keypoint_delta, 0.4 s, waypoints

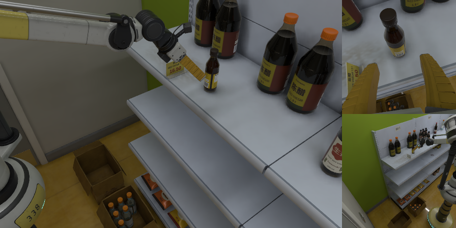R 83 570 841, 56 78 29, 45 0 -89, 84. Camera 1946, 0 68 73, 100 0 0

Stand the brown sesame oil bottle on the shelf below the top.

R578542538502501496498501504
